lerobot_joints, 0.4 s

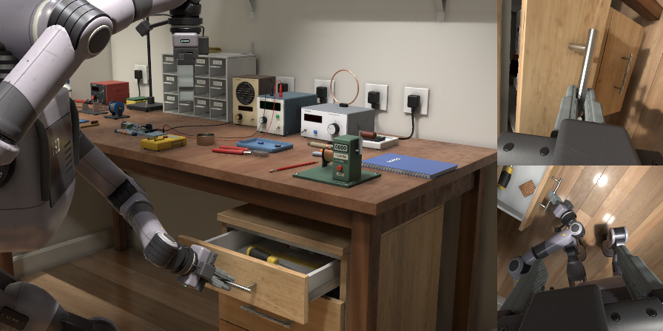R joints 142 -12 -116 50 -29 100 -125, 400 54 500, 0 0 -100, 0 -100 0, 94. L joints 38 21 -80 94 -12 -96 21, 477 163 26, 70 42 -58, -42 -42 -81, 12. Torso joints 128. Camera 445 -1289 668, 6 97 -24, 100 -6 0
{"right_j1.pos": 142.2, "right_j2.pos": -12.0, "right_j3.pos": -115.5, "right_j4.pos": 50.1, "right_j5.pos": -29.3, "right_j6.pos": 100.3, "right_j7.pos": -124.6, "right_grip.pos": 100, "left_j1.pos": 37.8, "left_j2.pos": 21.5, "left_j3.pos": -79.6, "left_j4.pos": 94.4, "left_j5.pos": -12.0, "left_j6.pos": -95.7, "left_j7.pos": 21.0, "left_grip.pos": 12, "t1.pos": 127.6}

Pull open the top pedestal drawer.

{"right_j1.pos": 142.3, "right_j2.pos": -11.9, "right_j3.pos": -115.5, "right_j4.pos": 50.3, "right_j5.pos": -29.3, "right_j6.pos": 100.3, "right_j7.pos": -124.5, "right_grip.pos": 100, "left_j1.pos": 34.4, "left_j2.pos": 14.9, "left_j3.pos": -82.5, "left_j4.pos": 96.0, "left_j5.pos": -16.3, "left_j6.pos": -104.0, "left_j7.pos": 22.5, "left_grip.pos": 0, "t1.pos": 127.7}
